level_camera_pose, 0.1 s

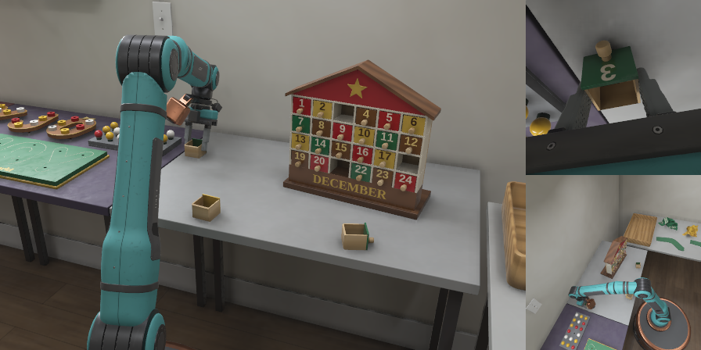R -214 641 1579, -13 94 -32, 92 0 -38, 51. Base. Camera 671, 0 43 90, 100 -1 0
R446660645487594468592500462051 B500500500

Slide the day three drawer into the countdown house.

R447656643486594469591500459047
